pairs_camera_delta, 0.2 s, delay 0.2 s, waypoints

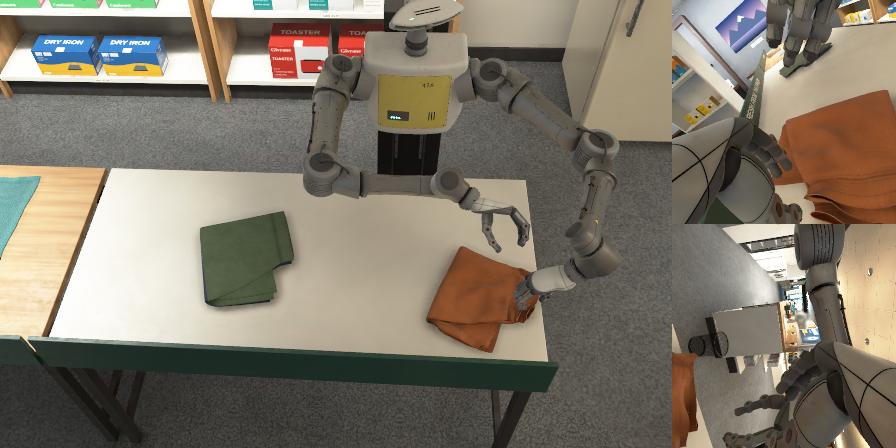R 457 53 1786, 30 95 6, 95 -29 -14, 44, tips 14 21 134, 25 80 136, 7 81 136, -11 81 131. L 525 198 1807, -6 62 78, 99 -3 10, 40, tips 14 -23 134, 25 -79 136, 6 -79 136, -11 -79 131. Base. Camera 1693, -4 -61 -79

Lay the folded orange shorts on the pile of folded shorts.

R: position x=-47 y=-10 z=+86 rotation rx=+34.5 ry=+8.3 rz=+13.2 grip=-1 thumb thumb_x=+0 thumb_y=+0 thumb_z=+0 index index_x=+0 index_y=+1 index_z=+0 middle middle_x=+0 middle_y=+0 middle_z=+0 ring ring_x=+0 ring_y=+0 ring_z=+0 | L: position x=+1 y=+0 z=+1 rotation rx=+0.0 ry=+0.2 rz=+0.3 grip=+1 thumb thumb_x=+0 thumb_y=+1 thumb_z=+0 index index_x=+0 index_y=+0 index_z=+0 middle middle_x=+0 middle_y=-1 middle_z=-1 ring ring_x=+0 ring_y=+0 ring_z=+0 | base forward=+1 left=+0 turn_left=+0.0
